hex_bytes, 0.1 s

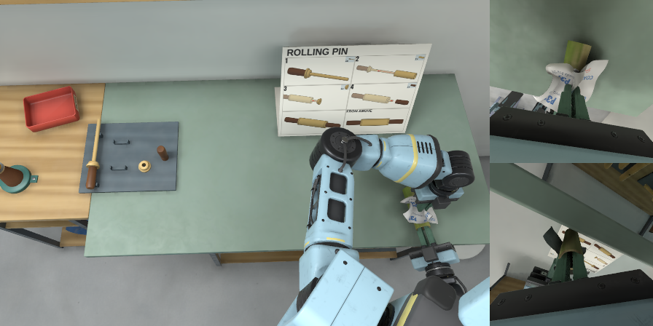R 516 1056 228, -8 18 98, -77 62 -17, 7. L 516 1031 275, 3 98 -19, 100 -1 8, 3. Base. Camera 1097, 0 93 37, 100 0 0

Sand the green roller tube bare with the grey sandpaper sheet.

8078037FA80A7F5830CCC7447FE803800800800F18800800800
